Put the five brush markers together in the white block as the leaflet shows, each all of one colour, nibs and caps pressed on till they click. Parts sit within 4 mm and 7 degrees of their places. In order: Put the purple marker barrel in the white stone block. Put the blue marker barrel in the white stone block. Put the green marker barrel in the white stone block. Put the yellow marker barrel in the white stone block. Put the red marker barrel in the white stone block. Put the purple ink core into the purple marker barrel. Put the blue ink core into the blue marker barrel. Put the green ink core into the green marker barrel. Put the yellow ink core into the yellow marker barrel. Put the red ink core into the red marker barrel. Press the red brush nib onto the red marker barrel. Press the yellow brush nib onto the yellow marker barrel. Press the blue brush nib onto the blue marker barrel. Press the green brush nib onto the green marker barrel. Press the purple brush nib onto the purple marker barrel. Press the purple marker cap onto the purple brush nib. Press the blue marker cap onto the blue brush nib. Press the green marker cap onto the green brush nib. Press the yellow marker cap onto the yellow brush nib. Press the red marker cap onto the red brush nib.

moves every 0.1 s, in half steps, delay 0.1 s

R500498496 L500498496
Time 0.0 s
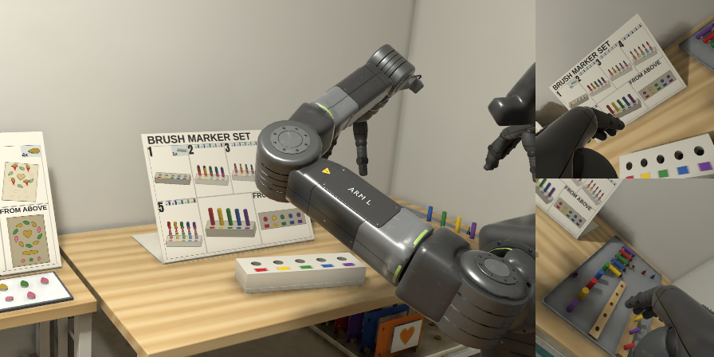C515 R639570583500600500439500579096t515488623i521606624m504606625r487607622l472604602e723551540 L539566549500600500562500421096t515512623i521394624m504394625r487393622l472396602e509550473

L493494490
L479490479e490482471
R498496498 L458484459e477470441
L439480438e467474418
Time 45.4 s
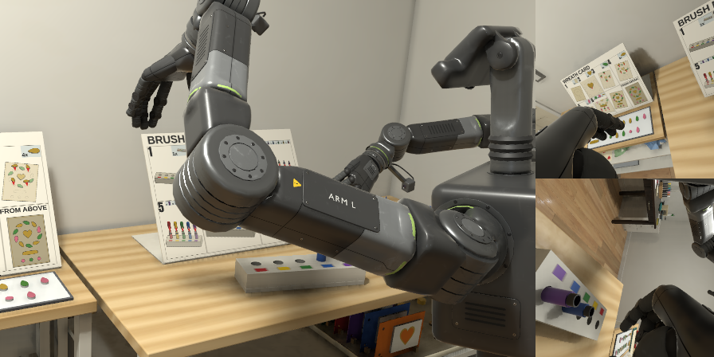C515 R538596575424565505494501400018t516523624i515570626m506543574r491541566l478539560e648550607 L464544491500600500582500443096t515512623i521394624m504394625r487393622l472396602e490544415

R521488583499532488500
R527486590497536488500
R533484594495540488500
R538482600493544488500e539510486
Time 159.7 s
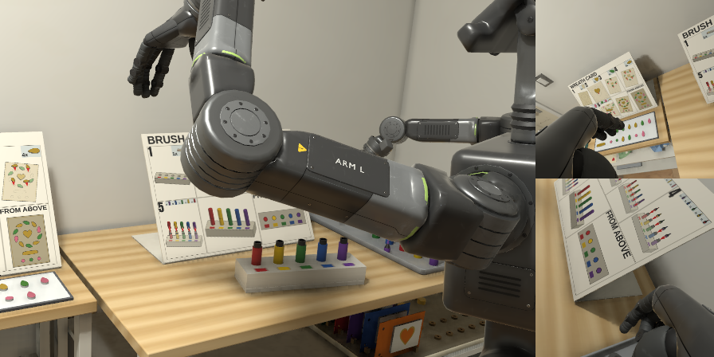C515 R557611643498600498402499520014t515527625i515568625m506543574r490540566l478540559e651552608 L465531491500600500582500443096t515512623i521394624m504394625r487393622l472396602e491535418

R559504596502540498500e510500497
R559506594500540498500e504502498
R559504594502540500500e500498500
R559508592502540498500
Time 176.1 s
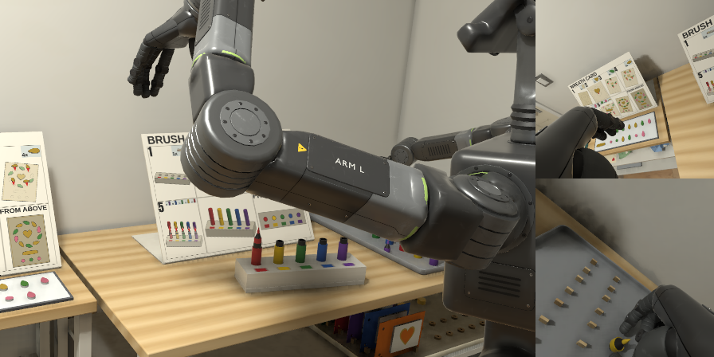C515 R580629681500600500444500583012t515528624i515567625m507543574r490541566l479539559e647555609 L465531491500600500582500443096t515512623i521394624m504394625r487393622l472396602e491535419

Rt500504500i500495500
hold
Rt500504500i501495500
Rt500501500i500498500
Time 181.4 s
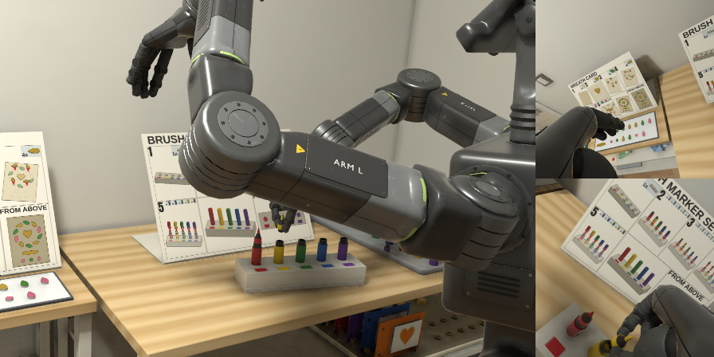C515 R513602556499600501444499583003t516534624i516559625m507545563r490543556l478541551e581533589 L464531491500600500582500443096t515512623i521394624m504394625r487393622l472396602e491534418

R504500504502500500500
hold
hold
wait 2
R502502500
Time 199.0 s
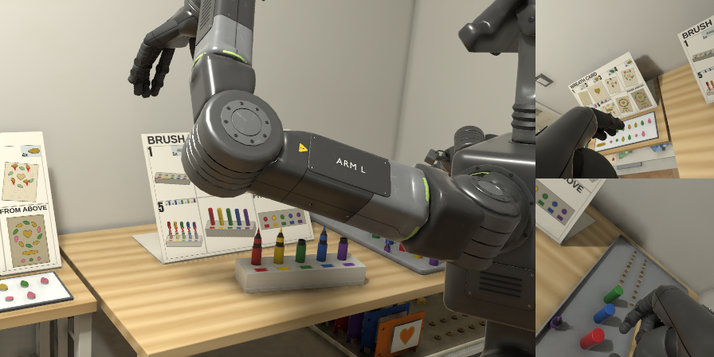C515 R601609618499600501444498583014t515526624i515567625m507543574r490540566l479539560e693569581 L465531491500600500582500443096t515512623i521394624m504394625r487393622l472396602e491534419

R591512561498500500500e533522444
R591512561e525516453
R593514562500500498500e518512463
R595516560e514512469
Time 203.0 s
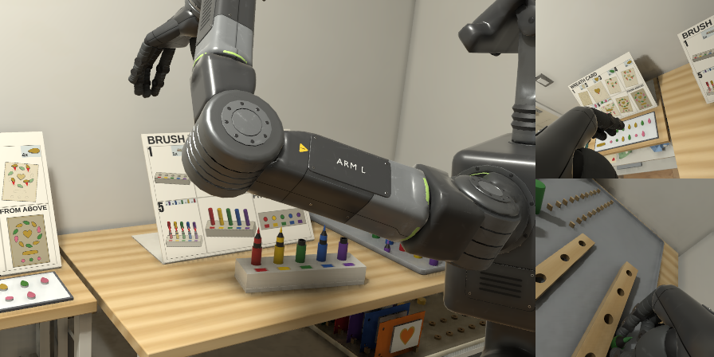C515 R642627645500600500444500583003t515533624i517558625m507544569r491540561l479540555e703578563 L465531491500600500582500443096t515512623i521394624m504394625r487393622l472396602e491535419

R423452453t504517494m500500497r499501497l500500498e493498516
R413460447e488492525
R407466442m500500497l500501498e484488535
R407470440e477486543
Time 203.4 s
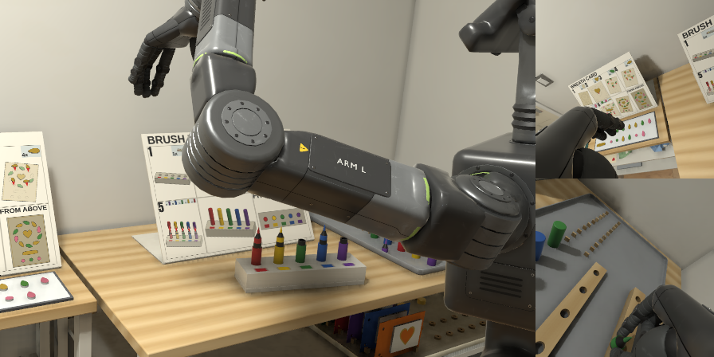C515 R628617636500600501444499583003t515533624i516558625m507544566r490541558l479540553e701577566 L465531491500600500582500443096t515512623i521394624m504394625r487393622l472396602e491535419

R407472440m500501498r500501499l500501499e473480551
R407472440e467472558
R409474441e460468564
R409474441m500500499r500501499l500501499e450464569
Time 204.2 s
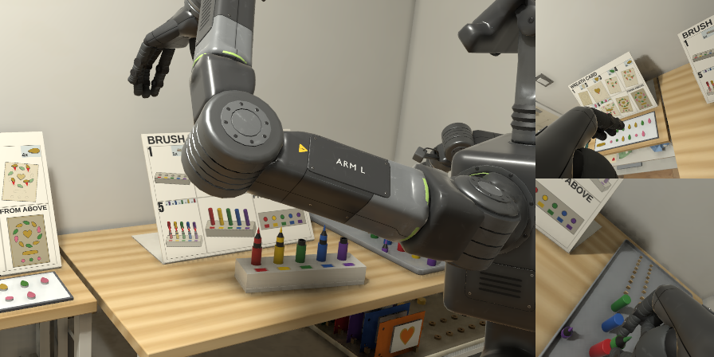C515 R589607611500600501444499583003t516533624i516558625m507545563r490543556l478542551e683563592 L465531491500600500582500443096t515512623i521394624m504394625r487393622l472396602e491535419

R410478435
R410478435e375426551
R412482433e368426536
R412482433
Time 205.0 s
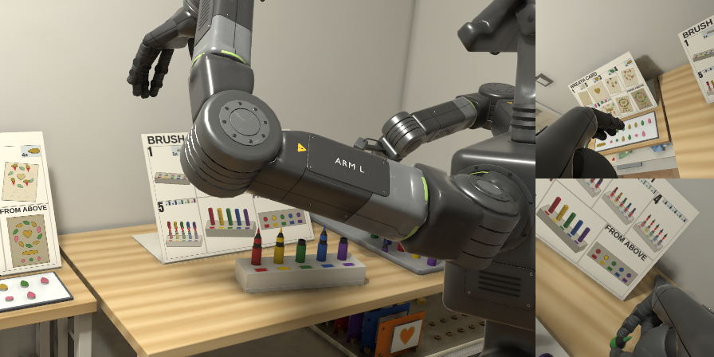C515 R551599584499600501444499583003t516533624i516558625m507545563r490543556l478542550e630537608 L464531491500600500582500443096t515512623i521394624m504394625r487393622l472396602e491534418

R416490429e380472467
R420498429
R426510432
R441520444500500502500
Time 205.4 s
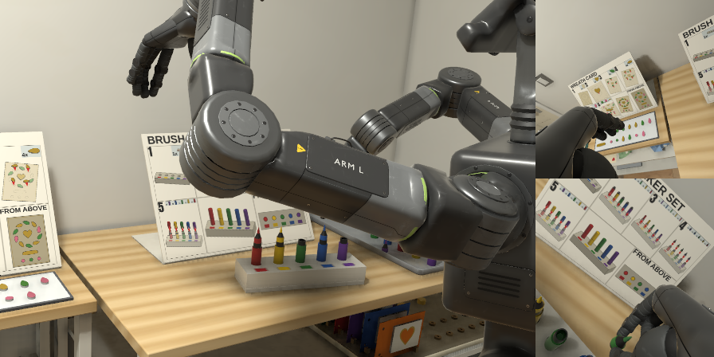C515 R534598569499600501444499583003t516533624i516558625m507545563r490543556l478542550e604531601 L464531491500600500582500443096t515512623i521394624m504394625r487393622l472396602e491534419

R464522466
R485516485
R498508496
hold
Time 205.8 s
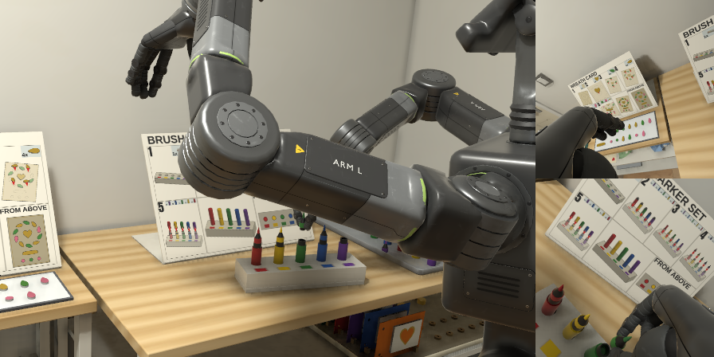C515 R524602561499600501444499583003t516533624i516558625m507545563r490543556l478542550e591533596 L464531491500600500582500443096t515512623i521394624m504394625r487393622l472396602e491534419

R504498500
hold
hold
hold
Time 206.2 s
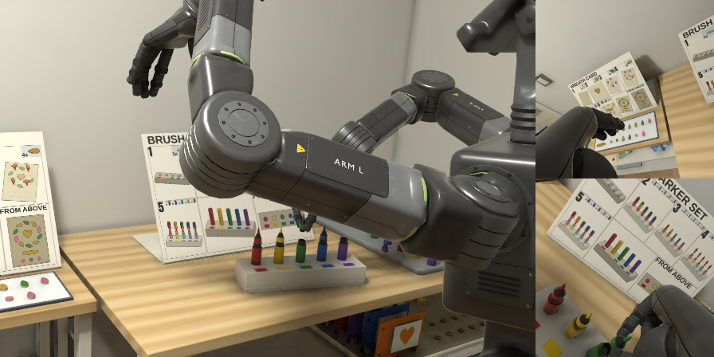C515 R524603561499600501444499583003t516533624i516558625m507545563r490543556l478542550e591534596 L464531491500600500582500443096t515512623i521394624m504394625r487393622l472396602e491534418

R504498502
R506498502
R506498502
R504498500502500500500
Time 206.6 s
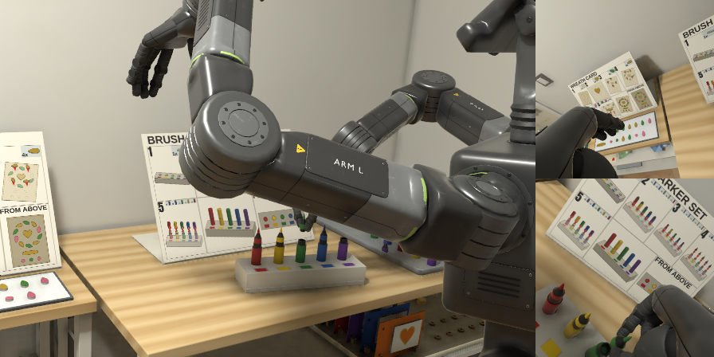C515 R525603561499600501444499583003t516533624i516558625m507545563r490543556l478542550e591534596 L464531491500600500582500443096t515512623i521394624m504394625r487393622l472396602e491534418

hold
hold
hold
R502500500
R502504500
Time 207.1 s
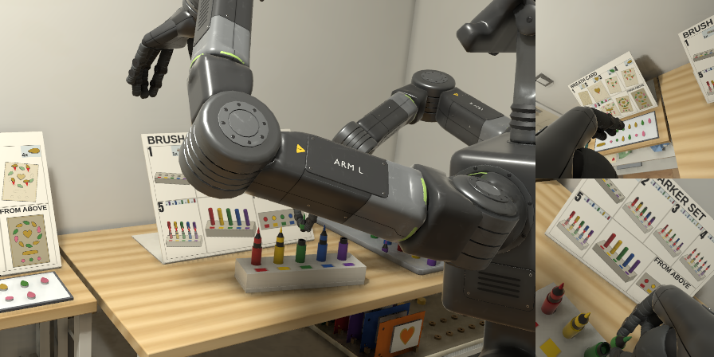C515 R525603561499600502444498583003t516533624i516558625m507545563r490543556l478542550e591534596 L464531491500600500582500443096t515512623i521394624m504394625r487393622l472396602e491534418

R502508498e498500500
R502508498e498498500
R504508500
R504508500
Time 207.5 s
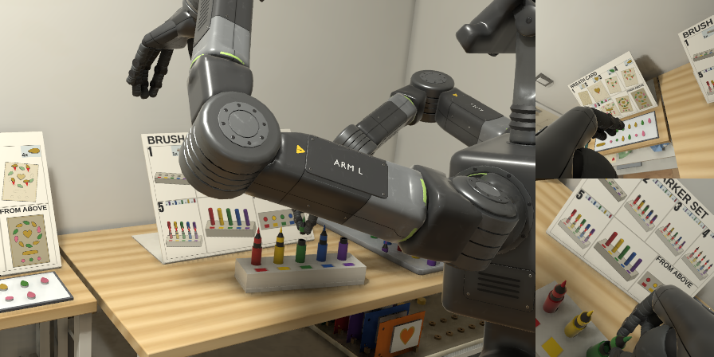C515 R525605561499600502444498583003t516533624i516558625m507545563r490543556l478542550e591534595 L464531491500600500582500443096t515512623i521394624m504394625r487393622l472396602e491535419

R504510500
R502508500
R502510500t503517494r500501500
R502510500
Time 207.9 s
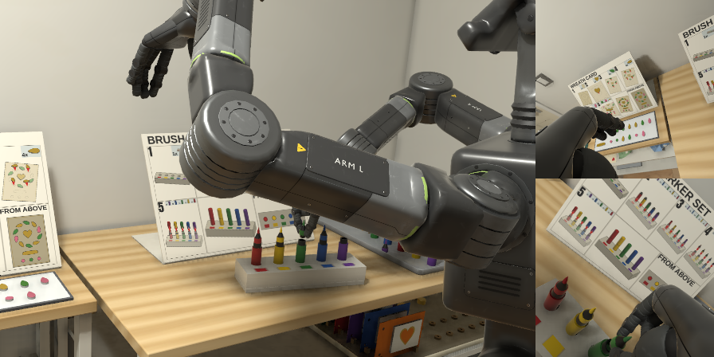C515 R525607561499600502444498583003t516533624i516558625m507545563r490543556l478542550e590535595 L464531491500600500582500443096t515512623i521394624m504394625r487393622l472396602e491534418

R502508500
R502508500
R502508500
R502508500
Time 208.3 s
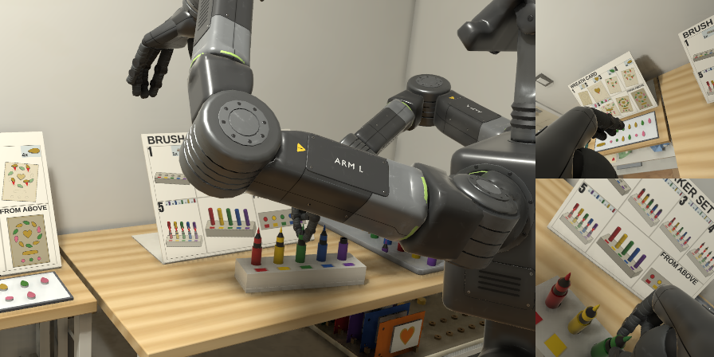C515 R525609561499600502444498583003t517533624i516558625m507545563r490543556l478542550e590536595 L464531491500600500582500443096t515512623i521394624m504394625r487393622l472396602e491534418

R504506500
hold
hold
hold
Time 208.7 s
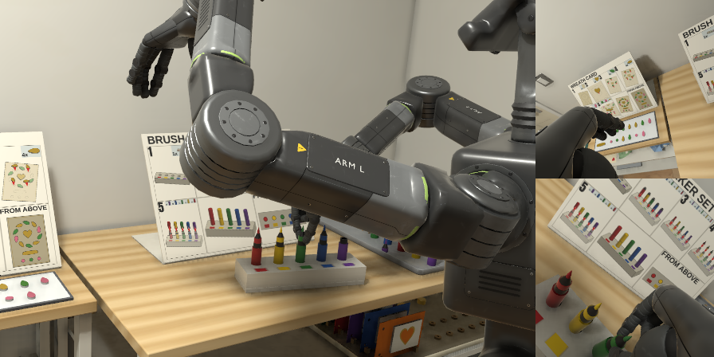C515 R525610561498600502444498583003t517533624i516558625m507545563r490543556l478542550e589537596 L464531491500600500582500443096t515512623i521394624m504394625r487393622l472396602e491534418

R502500500t501510497i501490497
R502498500t500502500i500498500
R502496500t500499500i500501500
R504494500t500499500i500501500
R504486500t500498499i500502499
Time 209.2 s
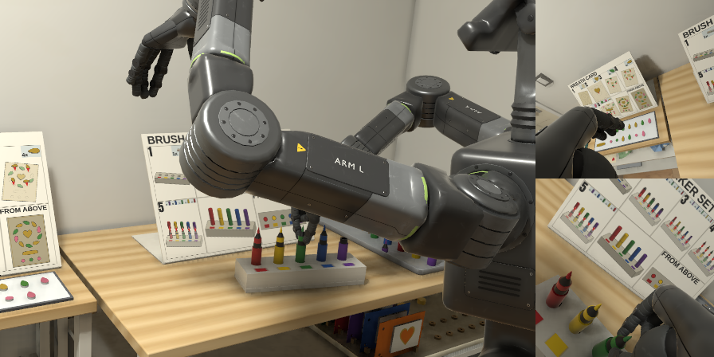C515 R525609561499600502444498583005t516532624i516560626m507545563r490543556l478542550e589537596 L464531491500600500582500443096t515512623i521394624m504394625r487393622l472396602e491534418

R504472502t500498500i500502500
R512454509t500495500i500506500m500499503r500498502l500499502e524472505
R525446519t499496500m500499504r500499503l500499503e539466510
R548460537500500498500i499504500m500498506r500498507l501498506
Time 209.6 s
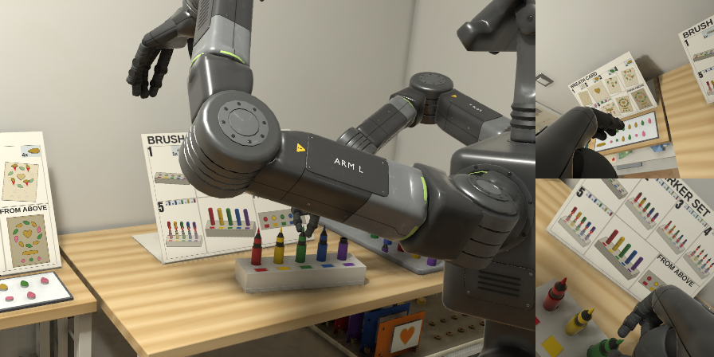C515 R525604562499600502444498583009t516529624i516563625m507544563r490543556l478542551e592534596 L464531491500600500582500443096t515512623i521394624m504394625r487393622l472396602e491534418

R571480556500500496500t499499500m499500506r500500505l501499503
R584502567502500494500m499500503r500499503
R588512571502500494500m500500502r500500502l500500502e604518536
R588520571m500500502e611520529
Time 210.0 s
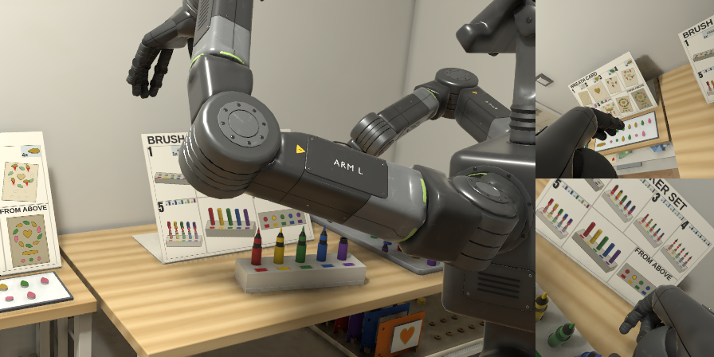C515 R538600572501600502444499583014t515526624i515567626m506543570r490541562l479540555e608532603 L464531491500600500582500443096t515512623i521394624m504394625r487393622l472396602e491535419

R584524569502502496500r500500502
R586528569502502494500m500500502r500500502l500500502
R586530569502500494500m500500502
R584530569502500496500r500499501
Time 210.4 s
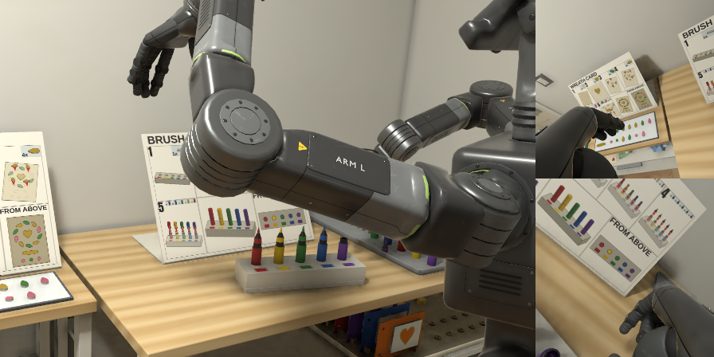C515 R556605587504600503445500583014t515526624i515567626m506543572r490541565l478540558e632538608 L464531491500600500582500443096t515512623i521394624m504394625r487393622l472396602e491534418

R582532567502500496500m500501502
R576540563502500496500l501499501
R567544556502500496500
R548540539502502496500
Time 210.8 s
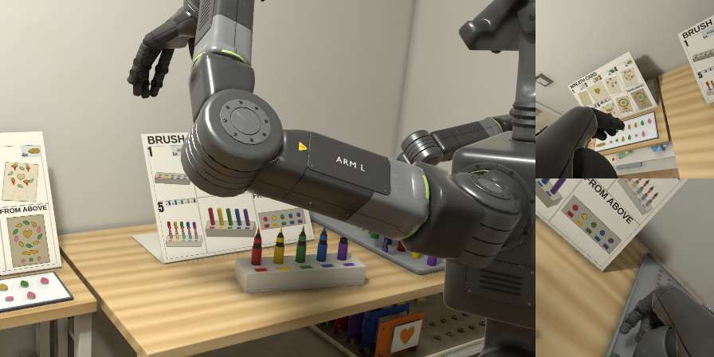C515 R573612601507600504444500583014t515526624i515567626m507543574r490540566l478540559e657549606 L465531491500600500582500443096t515512623i521394624m504394625r487393622l472396602e491534418

R527530522
R508516506
R502504500
hold
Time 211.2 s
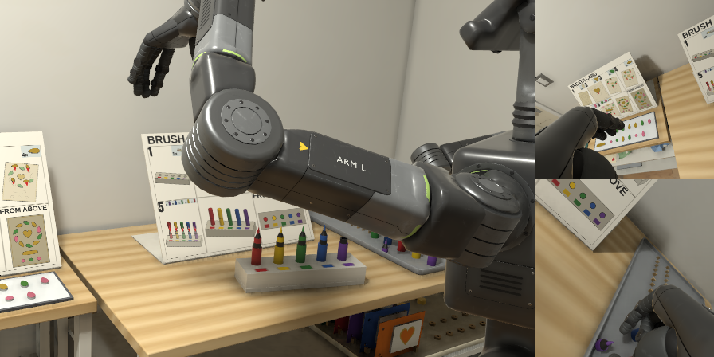C515 R580619607509599505445501583014t515526624i515567626m507543574r490540566l479539560e665554603 L465531491500600500582500443096t515512623i521394624m504394625r487393622l472396602e491534418

hold
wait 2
R498498498
hold
R498498498
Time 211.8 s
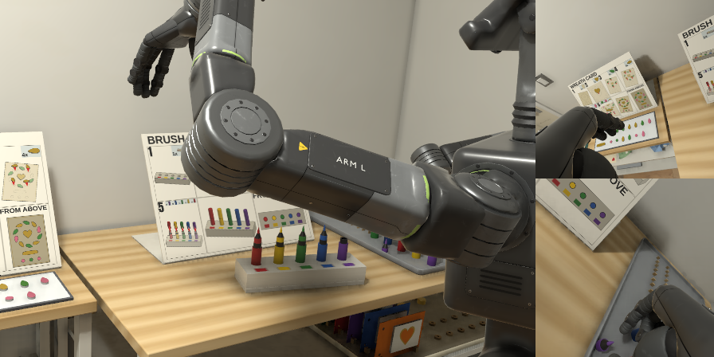C515 R580619607509599505445500583014t515526624i515567626m507543574r490540566l479539560e665554603 L465531491500600500582500443096t515512623i521394624m504394625r487393622l472396602e491534418

hold
R500498498
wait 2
R500504500
R500512504
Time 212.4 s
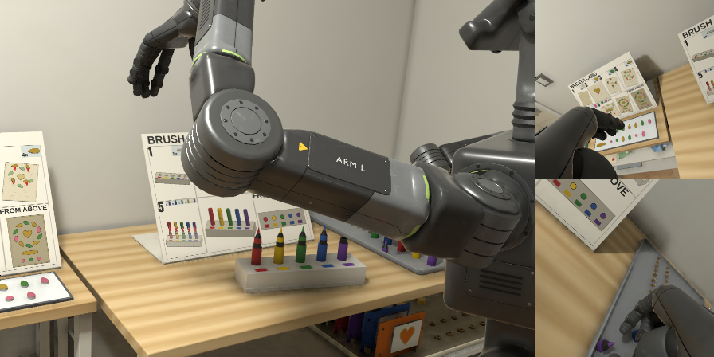C515 R580619607509599505445500583014t515526624i515567626m507543574r490540566l479539560e664554603 L465531491500600500582500443096t515512623i521394624m504394625r487393622l472396602e491534418

R500522502e498512502
R500530500e496516502
R500532500
R500530500t500502500i500497500
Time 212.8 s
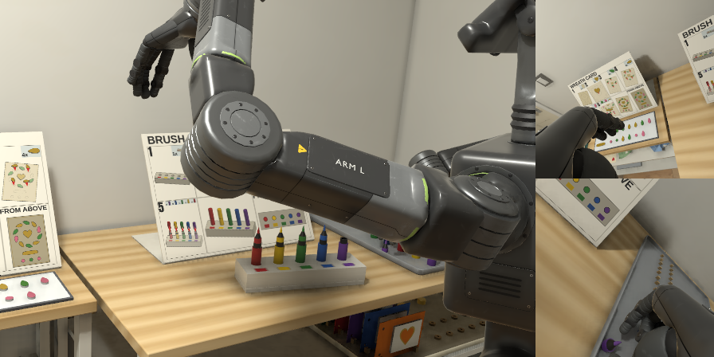C515 R580624607509599505445501583014t515526624i515567626m507543574r490540566l479539560e664556603 L464531491500600500582500443096t515512623i521394624m504394625r487393622l472396602e491535419

R500524498t500504500i501494500
R500512498
R502504498t500504500i501494500
Ri500495500
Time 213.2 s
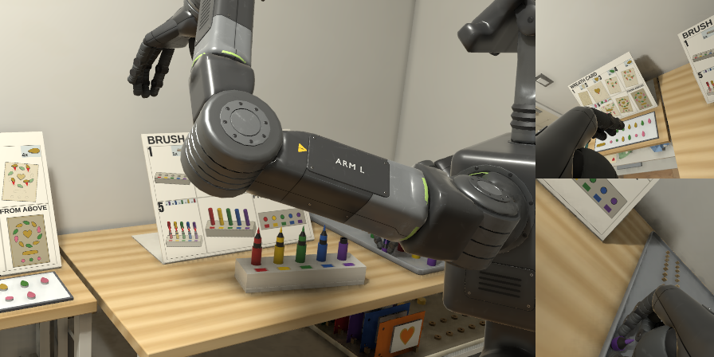C515 R579629607509599505445501583009t515529624i516562626m507544574r490540566l479539560e662556604 L465531491500600500582500443096t515512623i521394624m504394625r487393622l472396602e491535419

Rt499503500i500495500
Rt499500500i500498499
Rt500507498i501492497m500500499r500500499l500500499
Rt502514495i503486494m500500497r500500497l500500497
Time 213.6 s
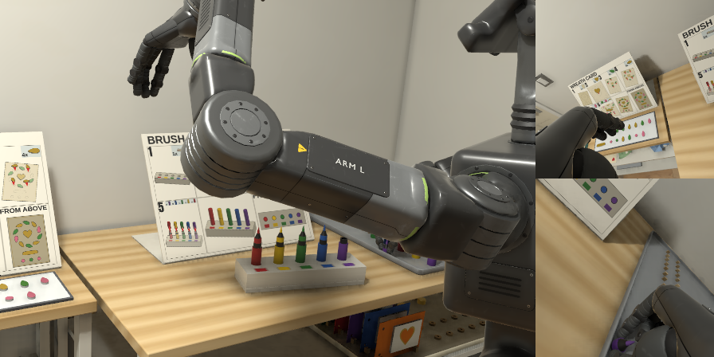C515 R580629607509599505445500583006t515530624i516559626m507544574r490540566l479539560e662556604 L465531491500600500582500443096t515512623i521394624m504394625r487393622l472396602e491535419

Rt502519494i503483493l501500497
R500496500t502517494m500500497r500500497
R500490500m500500497r500500497l501501497
R498476498m500500497
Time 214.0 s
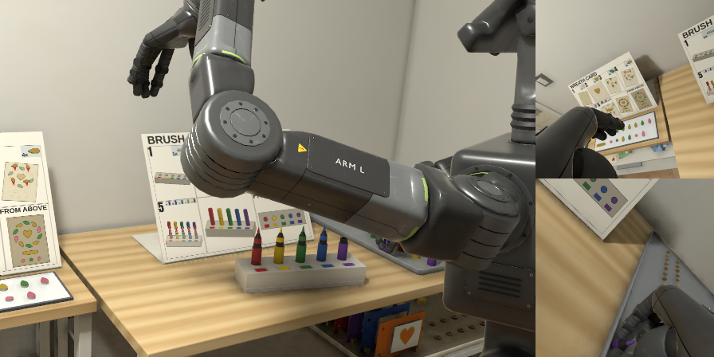C515 R580629607509599505445501583003t515532624i516557625m507544571r490540563l479539557e662556604 L465531491500600500582500443096t515512623i521394624m504394625r487393622l472396602e491535419

R496462494t502517495m500500497r500500497l500500498
R487452481m500500497r500500497l500500498
R470446464
R453446447m500500497r500501498l500501498
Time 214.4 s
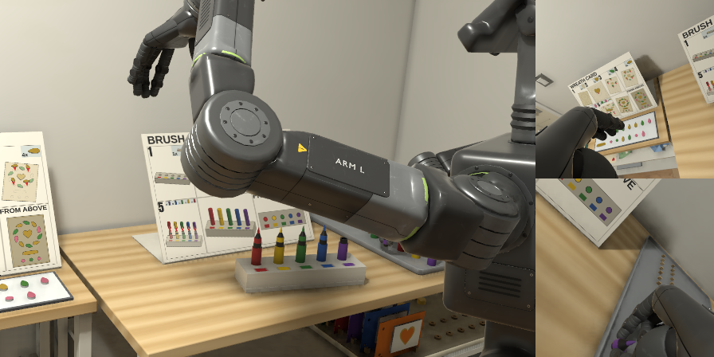C515 R578623606509599505445500584003t515532624i516557625m507544568r491540559l479539554e662555604 L465531491500600500582500443096t515512623i521394624m504394625r487393622l472396602e491535419

R440452436502498500500e404464524
R434456430m500500497r499501499e389456522
R438456428e387456511
R442456426m500501498r499501499l500501499e390460504
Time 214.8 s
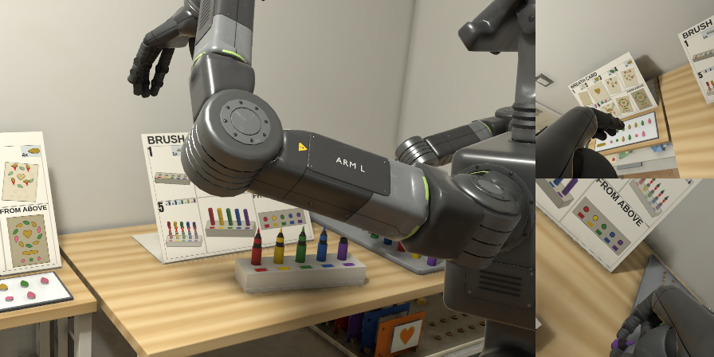C515 R566612594508599506444499583003t515532624i516557625m507544564r490541558l479540552e644548609 L465531491500600500582500443096t515512623i521394624m504394625r487393622l472396602e491534418

R444454425e388462495
R446462425e389466483
R448470427t503517494r500502499e399470480
R457484441500500502500e415478477
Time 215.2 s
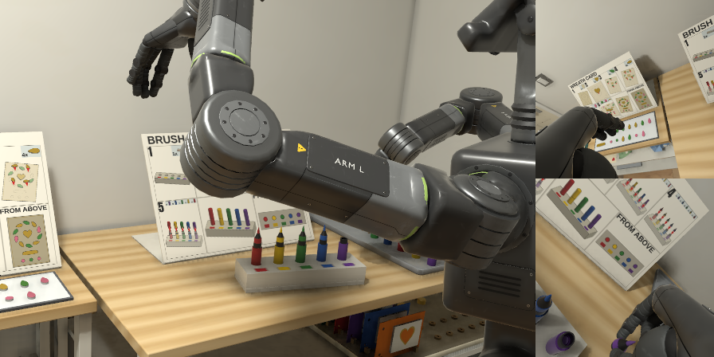C515 R554604578508599506444499583004t515532624i516557625m507545563r490541557l478541551e621540608 L464531491500600500582500443096t515512623i521394624m504394625r487393622l472396602e491534418

R474498462e447490485
R491502483e476498493
R500504494e490504497
hold
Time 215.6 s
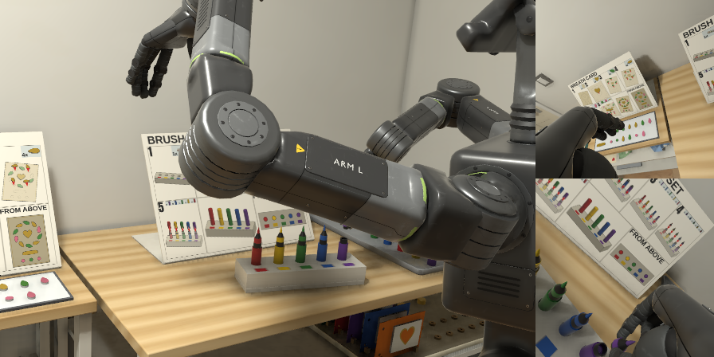C515 R548602569508599507445499583004t516532624i516557625m507545563r490543556l478541551e608537604 L464531491500600500582500443096t515512623i521394624m504394625r487393622l472396602e491534419

hold
hold
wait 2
R504498502
hold
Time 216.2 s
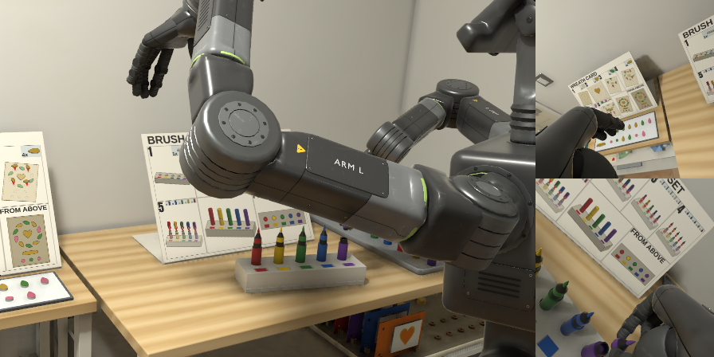C515 R548603569508599506444499583004t516532624i516557625m507545563r490543556l478541551e608538604 L464531491500600500582500443096t515512623i521394624m504394625r487393622l472396602e491535419

hold
hold
R502500498
R500504496
R498506494
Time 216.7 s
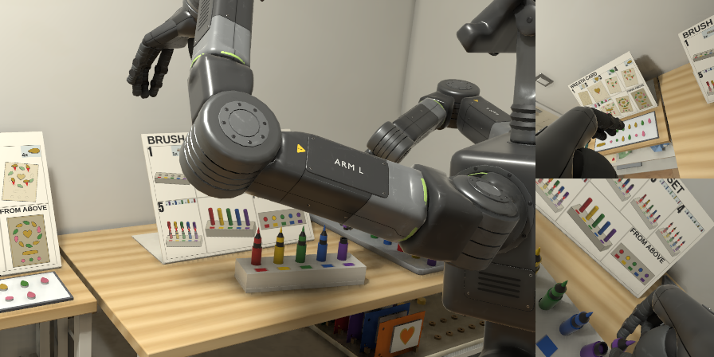C515 R548603570508600506444499583004t516532624i516557625m507545563r490543556l478541551e608538604 L464531491500600500582500443096t515512623i521394624m504394625r487393622l472396602e491535419

R498508496
R500508498
R502508500
R504508500
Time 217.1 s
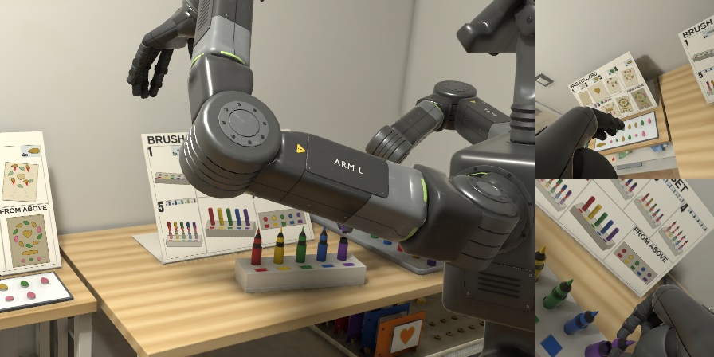C515 R547605569508599506444499583004t516532624i516557625m507545563r490543556l478541551e607539604 L464531491500600500582500443096t515512623i521394624m504394625r487393622l472396602e491535419

R504508500
R502508500
R502510500
R502510498
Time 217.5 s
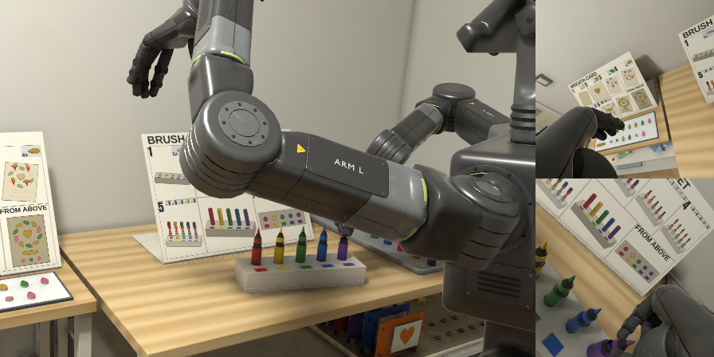C515 R547607569508599506444499583004t516532624i516557625m507545563r490543556l478541551e606540604 L464531491500600500582500443096t515512623i521394624m504394625r487393622l472396602e491535419

R502508498t501517494i503484494
R502508500
R502508500
R502508500
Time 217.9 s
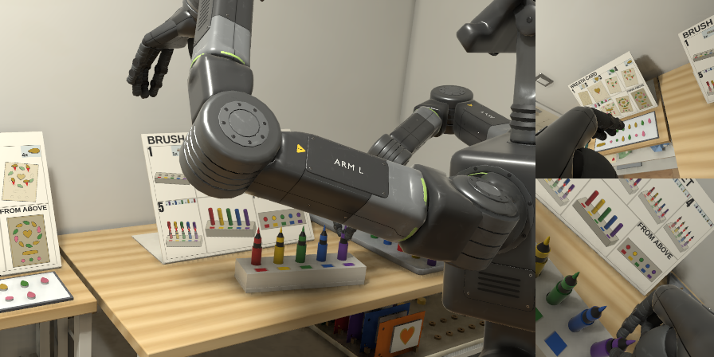C515 R547609569508599507444499583003t515533624i517558625m507545563r490543556l478541551e606542604 L464531491500600500582500443096t515512623i521394624m504394625r487393622l472396602e491535419

hold
R502506500
hold
hold
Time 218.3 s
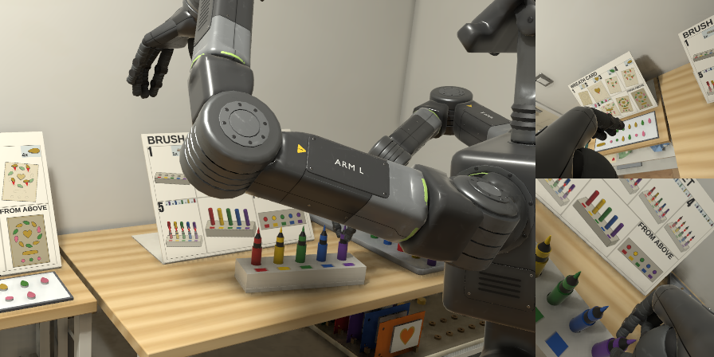C515 R547610569507600507444498583003t515533623i517558625m507545563r490543556l478541551e606542604 L464531491500600500582500443096t515512623i521394624m504394625r487393622l472396602e491535419

hold
R504500500t501508498i501491497
R504498500t501500500i500499500
R504496500t500499500i500501500
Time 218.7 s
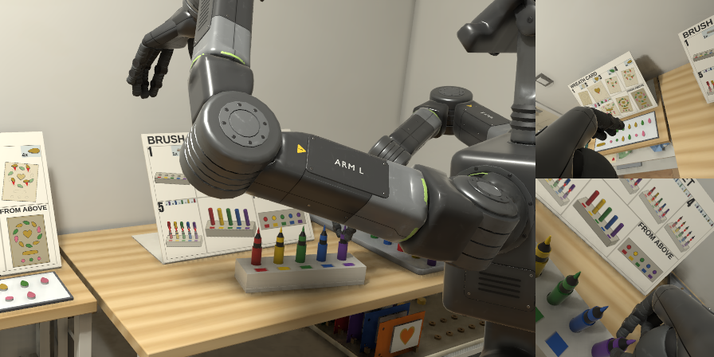C515 R547609569507599507444499583004t515532624i517558625m507545563r490543556l478541551e606542604 L464531491500600500582500443096t515512623i521394624m504394625r487393622l472396602e491535419

R504494500t500499500i500502500
R504486500t500499500i500502500
R504474500t500498500i500502500
R510458509500496500500t500495500i499506500m500499504r500498503l500500502
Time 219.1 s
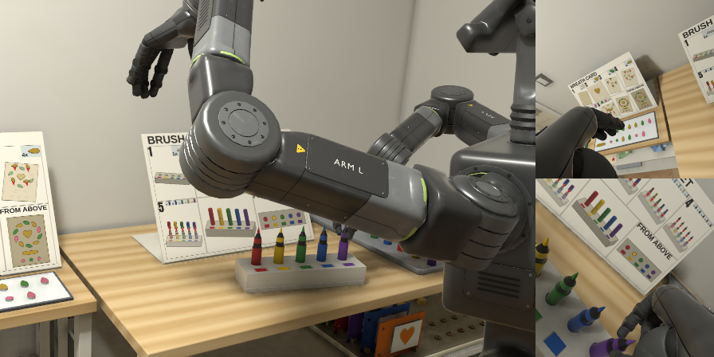C515 R548608569508599506444499583007t515530624i516561626m507545563r490543556l478541551e606541605 L464531491500600500582500443096t515512623i521394624m504394625r487393622l472396602e491535419

R517450519500490500500t500497500i499504500r500497504l500499503
R538466542498480502500t500493501i499508500m500499508r500498506l501498506e599492518
R556486563496470502500i499507500m499500505l501498505e649512523
R572502576496464502500m499501504l500500503
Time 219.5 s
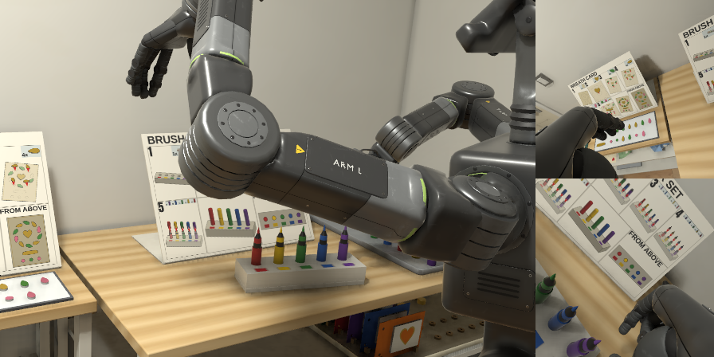C515 R552600575507600506436499577016t515525624i515568626m507544569r490540561l479540556e618538607 L464531490500600500582500443096t515512623i521394624m504394625r487393622l472396602e491535419

R578510577496462502500t500498500m500500502r500500502l500500502
R584516571496462502500m500500502r500500502l500500502
R588518563496462502500m500500502r500500502
R595518550496462502500m500500502r500500502
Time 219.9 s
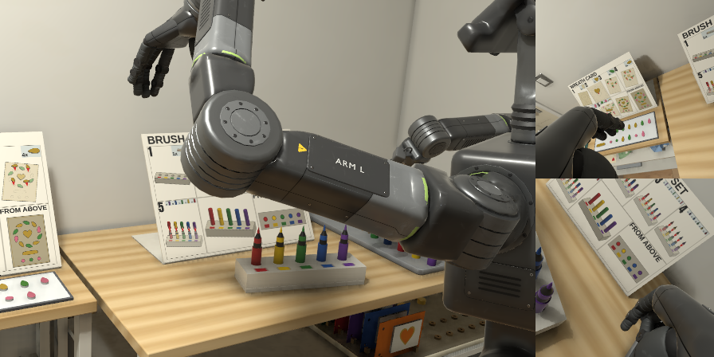C515 R569603591504600504418501557021t515522625i515572626m506544572r490540564l478539559e656549606 L465531491500600500582500443096t515512623i521394624m504394625r487393622l472396602e491535419

R600516538496462502500
R607518524498462502500
R606520508498462502500m500500501e607564390
R600528498496462502500
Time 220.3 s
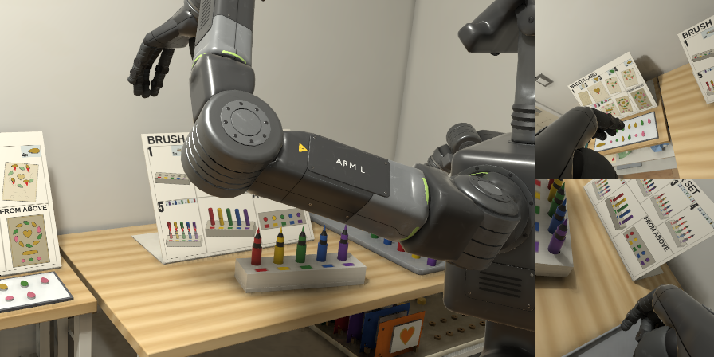C515 R590607597502600502405501532021t515522625i515572626m506544574r490540566l478539559e687563588 L465531491500600500582500443096t515512623i521394624m504394625r487393622l472396602e491535419

R587534493496466502500
R558532493498476500500
R530526494500486500500
R512514499
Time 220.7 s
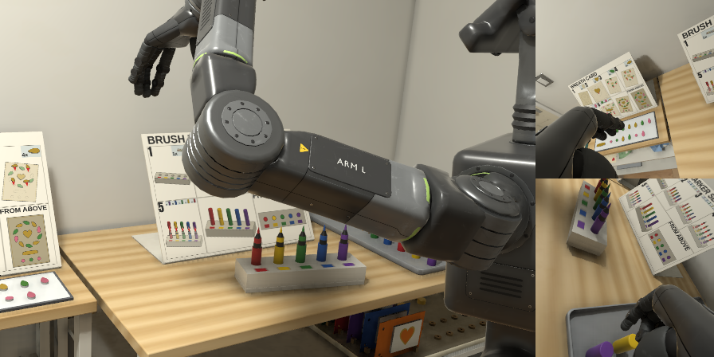C515 R606614596499600500401499512021t515522625i515572626m506544574r490540566l478539559e701571568 L465531491500600500582500443096t515512623i521394624m504394625r487393622l472396602e491535419

R502504500
hold
hold
hold
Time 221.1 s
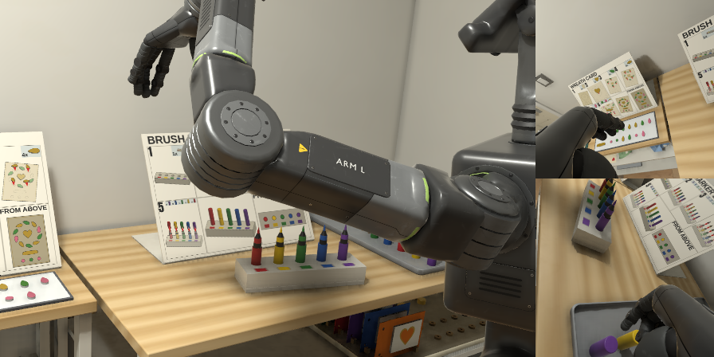C515 R607615596500600500401500511021t515522625i515572626m506544574r490540566l478539559e702571567 L465531491500600500582500443096t515512623i521394624m504394625r487393622l472396602e491535419

hold
hold
R496500498
hold
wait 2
